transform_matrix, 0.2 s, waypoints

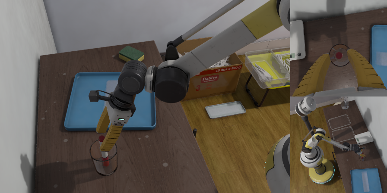R 636 301 963, 28 30 -91, 73 -69 0, 51. Camera 228 708 1725, 37 -60 -71, -85 -52 -1
matrix: 0.627 0.726 0.282 0.636 0.661 -0.688 0.300 0.301 0.412 -0.002 -0.911 0.963; gripper: 0.051

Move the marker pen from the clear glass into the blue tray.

matrix: 0.628 0.726 0.282 0.640 0.661 -0.688 0.300 0.306 0.411 -0.002 -0.912 0.949; gripper: 0.050
